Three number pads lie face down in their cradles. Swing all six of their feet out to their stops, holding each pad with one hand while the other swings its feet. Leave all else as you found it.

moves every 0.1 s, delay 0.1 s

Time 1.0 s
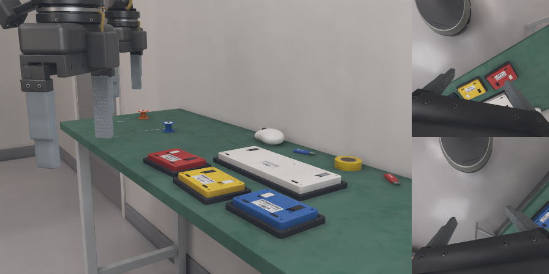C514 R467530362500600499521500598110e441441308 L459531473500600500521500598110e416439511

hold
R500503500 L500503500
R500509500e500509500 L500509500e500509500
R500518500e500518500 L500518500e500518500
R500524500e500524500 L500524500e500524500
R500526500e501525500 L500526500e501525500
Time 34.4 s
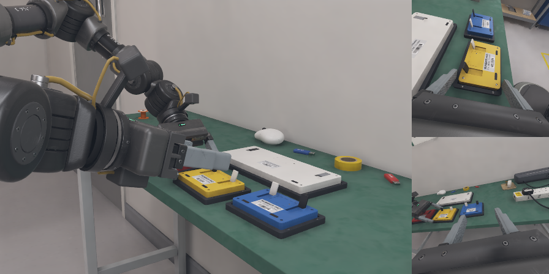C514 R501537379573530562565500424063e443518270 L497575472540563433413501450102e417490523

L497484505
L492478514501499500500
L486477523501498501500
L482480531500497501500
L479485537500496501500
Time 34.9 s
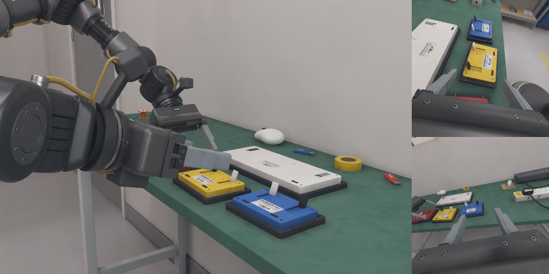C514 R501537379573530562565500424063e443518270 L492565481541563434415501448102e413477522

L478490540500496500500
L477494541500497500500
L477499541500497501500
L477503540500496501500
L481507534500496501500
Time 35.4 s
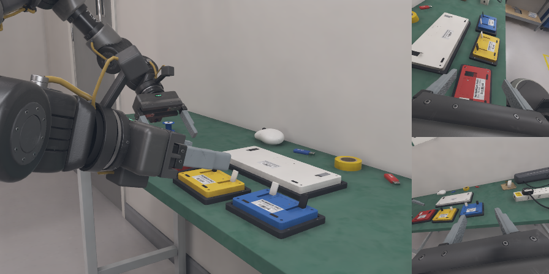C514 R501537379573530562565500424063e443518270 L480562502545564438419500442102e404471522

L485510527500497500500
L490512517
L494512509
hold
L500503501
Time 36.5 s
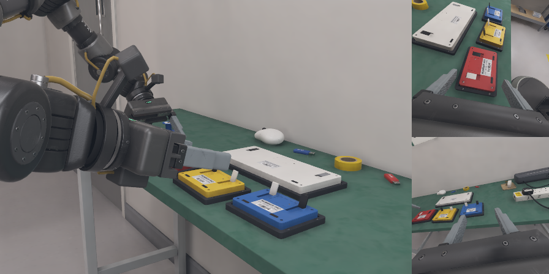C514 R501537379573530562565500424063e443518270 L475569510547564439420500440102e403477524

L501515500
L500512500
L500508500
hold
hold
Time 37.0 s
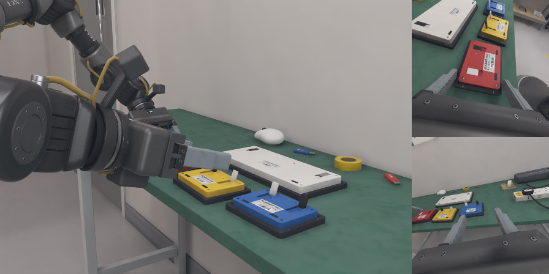C514 R501537379573530562565500424063e443518270 L475575510546564439420500440102e405481525

hold
L500500499500500500460
L500500499500500500460
L499500500500500500460
L499499500500500500460
L500499500500500500490
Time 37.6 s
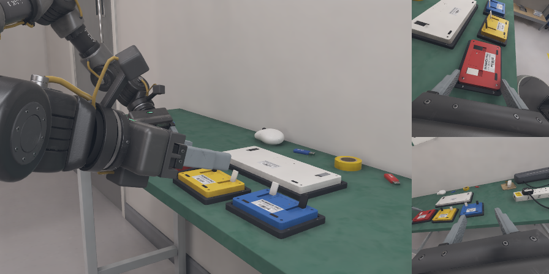C514 R501537379573530562565500424063e443518270 L475575510546564439420500440090e404481525

L500499500500500500490
L500499500500500500490
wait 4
L500494499
L501487498
L503477493
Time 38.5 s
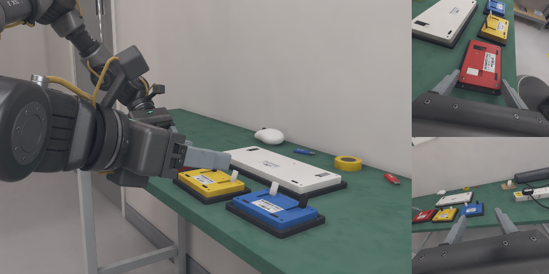C514 R501537379573530562565500424063e443518270 L475574510546565439420500439090e404478525

L506469486500500499500
L513467474
L519469463500499499500
L522475454
L524482451500499499500
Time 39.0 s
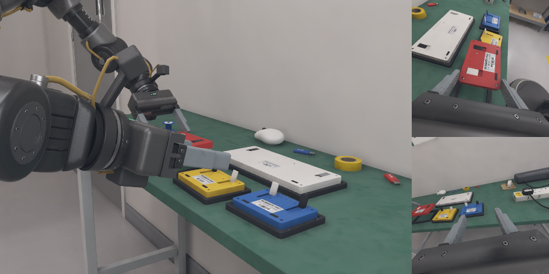C514 R501537379573530562565500424063e443518270 L482559498547565440421501439090e404467521

L525488449500499499500e515492493
L525492449500498499500e519498494
R503501502 L525495448e519505497
R508503506 L525497448500499499500
R513505511 L525498449
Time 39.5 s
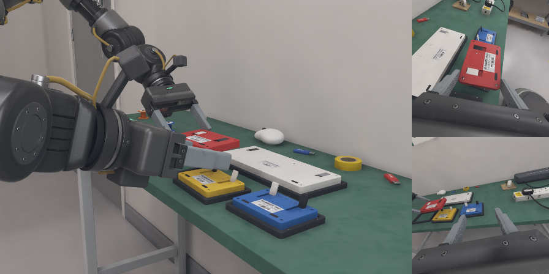C514 R502537379573530562565500424063e443518271 L495554471549565441422502437090e414467518

R516506514 L525499450500499499500
R520507517 L526500449e538507485
R524508519 L526501449500499499500
R525509520 L526501448500499499500
R525509521 L526501448500499499500
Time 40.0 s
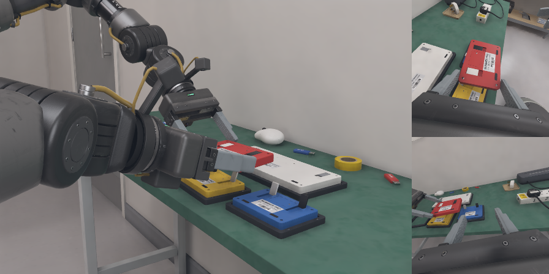C514 R512541388572531562565500424063e447520283 L508555445550565443423503436090e434469509

R525509521 L525502449
R525509521 L525501449499499499500
R521508518 L522501455
R517507515 L519501462500499499500
R513504511 L514501473
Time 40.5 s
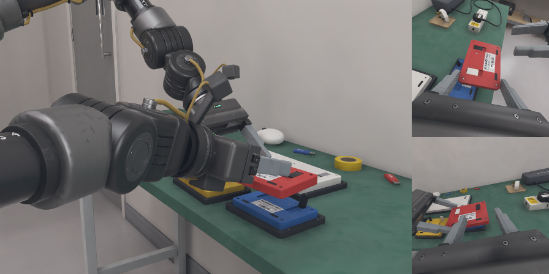C514 R525545399572531562565500424063e449522297 L521556420551565444424503435090e454467490

R508503508 L509500483
R504501504 L505499492
hold
L500499500
hold
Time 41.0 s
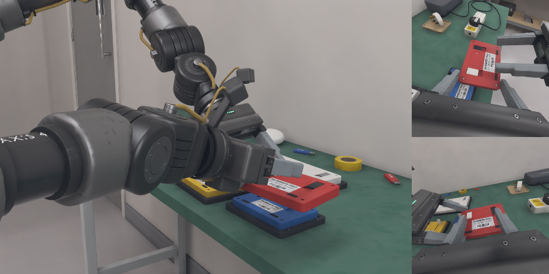C514 R528547401573530562565500424063e449522300 L524556414552565444424504435090e457467485

hold
L500499500
R500501501
R505505505501500500500
R509509509501500499500
R510511510
R508511508501500499500
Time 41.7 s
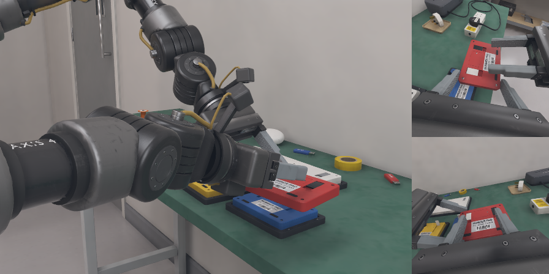C514 R531550404573529562565500424063e449524305 L524556414552565444425504435090e457467485

R505510505
R503510502
R503506503
R504503505500499500500
R507501507499498500500
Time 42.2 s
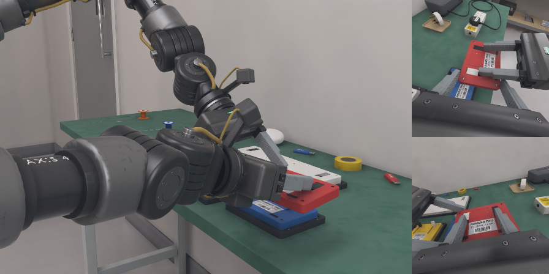C514 R533553407572528563565501424063e448526310 L524557414552565444425504434090e457467485

R509499508499497500500 L499498499499500500500
R507496506 L498498498
R505493503500500499500
R503490502
R502488501
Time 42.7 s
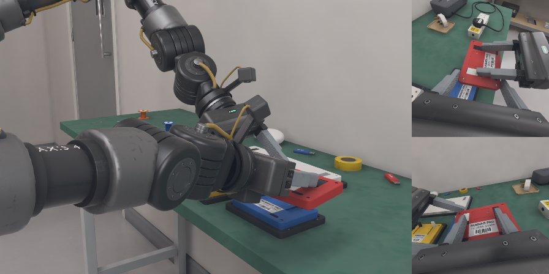C514 R535552408570529565568500426064e449524312 L525556415554564446427505432090e457467485

R498490498501502499500
R495495494501503500500
R494503494
R496508497500501500500
R500507500
